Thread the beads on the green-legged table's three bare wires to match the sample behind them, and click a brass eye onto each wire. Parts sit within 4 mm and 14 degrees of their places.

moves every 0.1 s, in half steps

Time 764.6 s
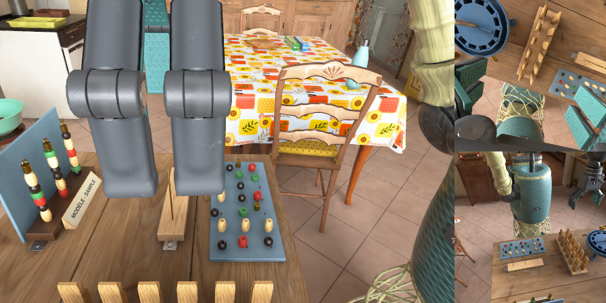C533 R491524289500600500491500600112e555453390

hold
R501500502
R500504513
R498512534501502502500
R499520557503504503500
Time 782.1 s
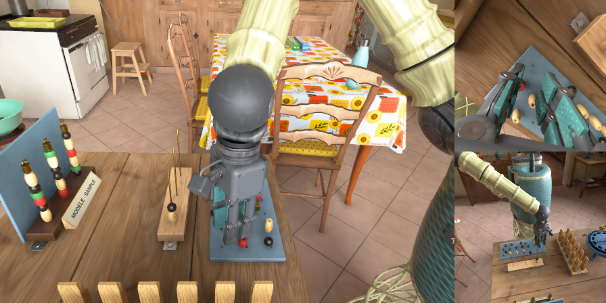C533 R505596335500600501452499588028e543472428

R519506479e489504493
R506502492498494501500
hold
R498498501500500500500
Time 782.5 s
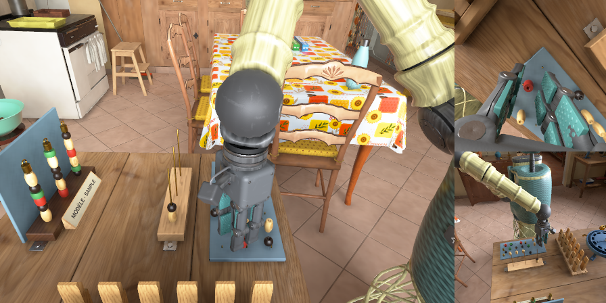C533 R507597334500600500448500585028e542472427

R498502501
R500510500
R500518500
R500524500
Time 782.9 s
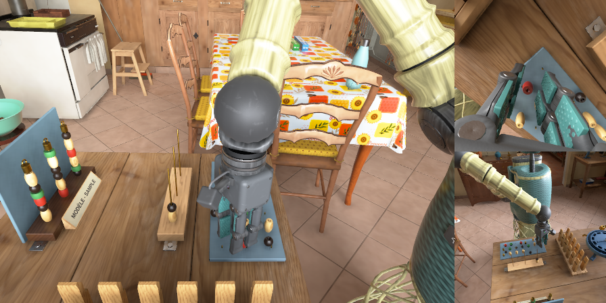C533 R506599334500600500448500585028e541472426

R500526500
R500520500
R500510500
hold
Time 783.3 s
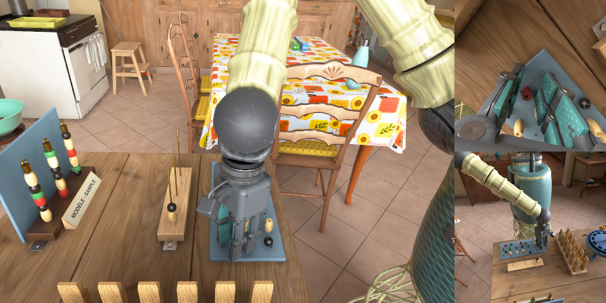C533 R506603334500600500448500585028e539473424

hold
R502500499500500500485
hold
hold
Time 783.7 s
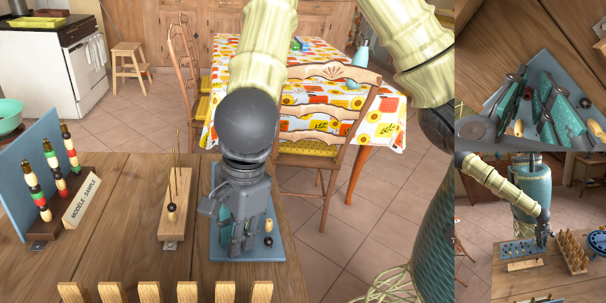C533 R507603334500600500448500585017e539473424

hold
hold
R499500498500500500493
R499500498500500500504
hold
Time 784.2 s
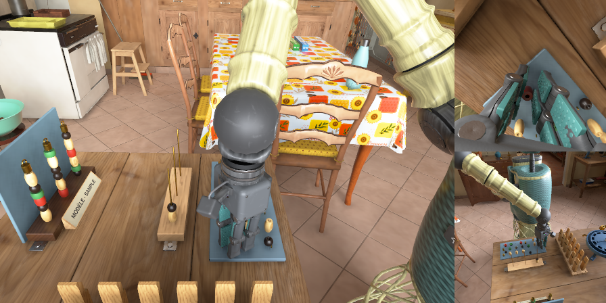C533 R506603334500600500448500585017e539473424

R500500500
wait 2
R500474500e509498514
R496446501500502500500e523492524
R483424507500510500500e535484529
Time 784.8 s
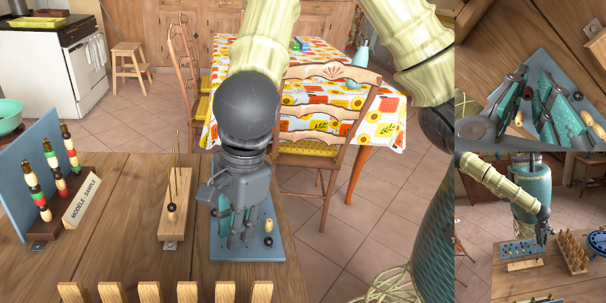C533 R506596334500600500449500586017e541472427

R466414513500520500500e538482528
R449412518500528500500e536482522
R440418523502532499500e530484515
R435426525502532499500e521488508
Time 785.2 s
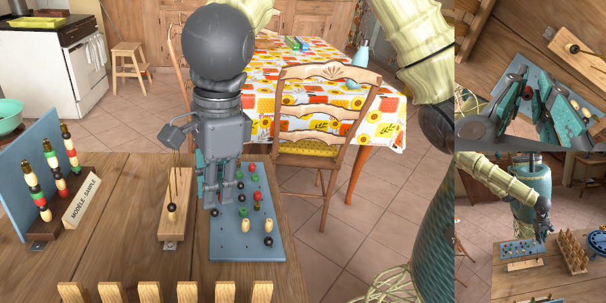C533 R495577339500600500468500595017e549469432

R429432527500532500500e516488503
R423442529500532500500e508492498
R417450531501532502500e499496492
R427470528503526501500e493502490
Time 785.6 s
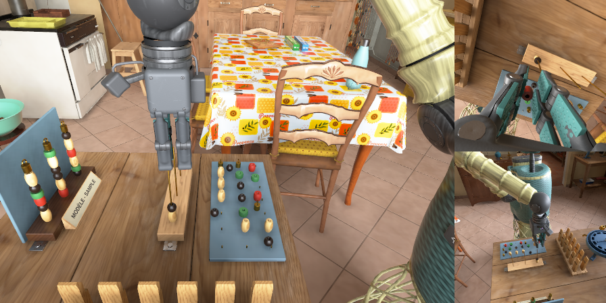C533 R478565345500600499491501600017e551467432

R444484520503520501500
R468496512
R489498504501504502500
hold
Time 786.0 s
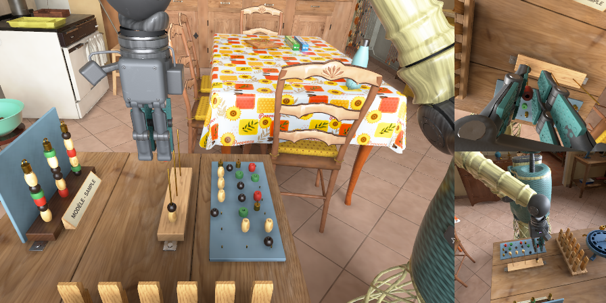C533 R472564348500600500498500600017e549468430

hold
hold
hold
R502514499
R502526499
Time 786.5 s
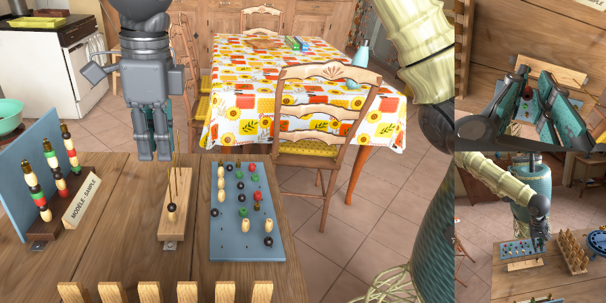C533 R473565348500600500498500600017e549468430

R502530499
R500526500
R500532500e486512502
R499546498
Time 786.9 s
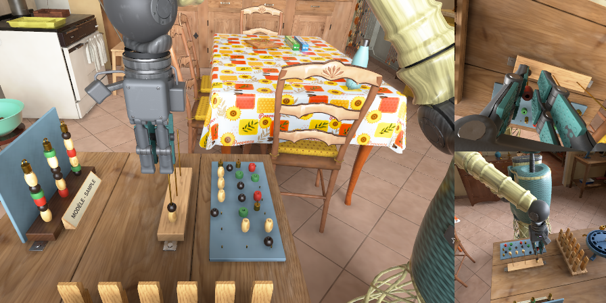C533 R473572348500600500498500600017e547469430

R499566498
R502578499e470522493
R502566499
R500546500498500501511
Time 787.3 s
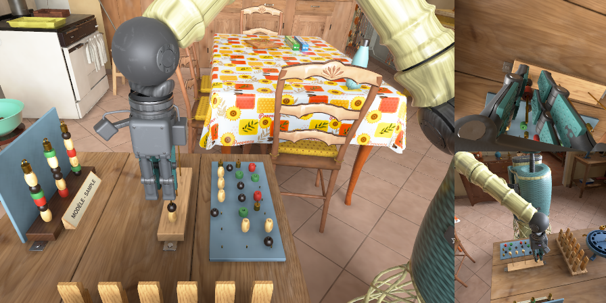C533 R473587347500600501498499600017e541473428

R502522499
R502506499
hold
hold
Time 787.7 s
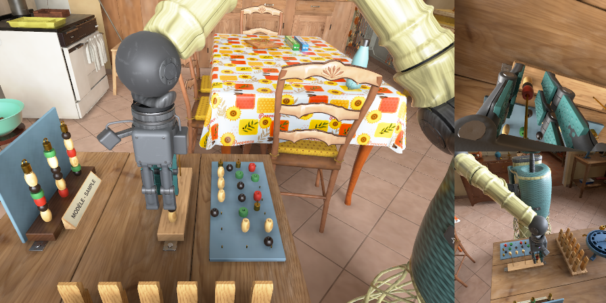C533 R473589347500600500498500600028e540474428

hold
hold
R527498500
R558496502
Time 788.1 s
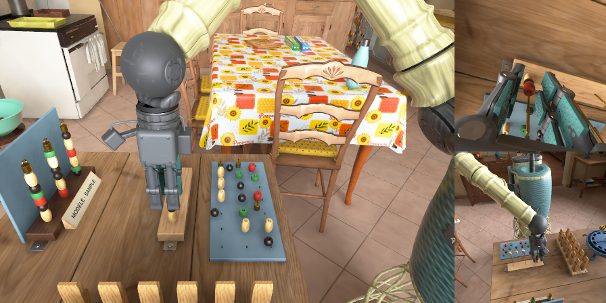C533 R476589348500600500498500600028e541473428

R586496506e541476523
R602502509e545476528
R605518519e545480530
R598530529e539488529
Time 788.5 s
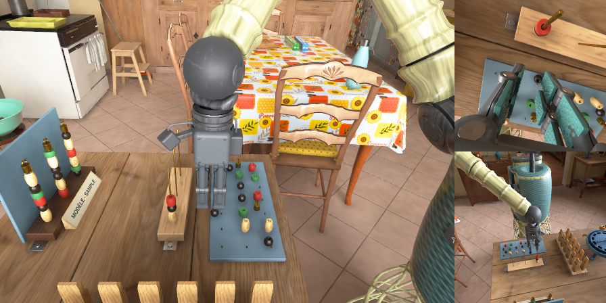C533 R497592351499600500498500600028e551468434

R577534532e529494526
R555530526e519498519
R530518515e508502512
R512506505e501502504
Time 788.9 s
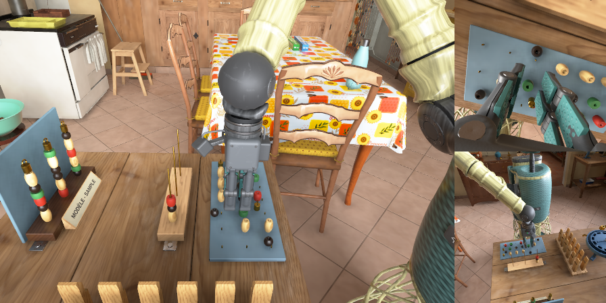C533 R507597355499600499498501600028e556467438

hold
hold
R500512500
R500526500
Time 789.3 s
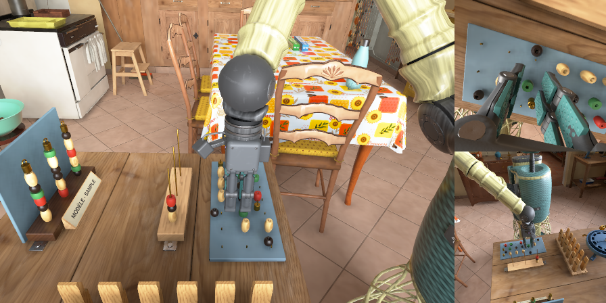C533 R507599355500600500498500600028e555467438

R500532500
R499530498
R502520499
R500512500
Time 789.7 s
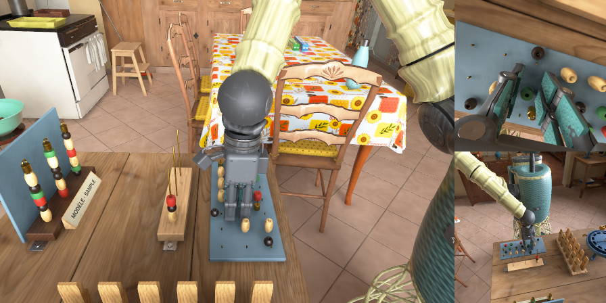C533 R507604355500600500498500600028e552468435

R500506500
hold
hold
R502498499500500500487
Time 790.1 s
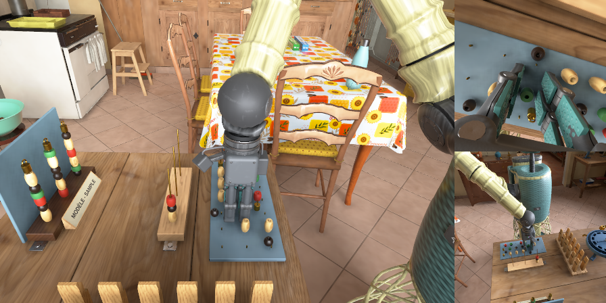C533 R507605355500600500498500600028e551468434

hold
hold
R499500498500500500492
hold
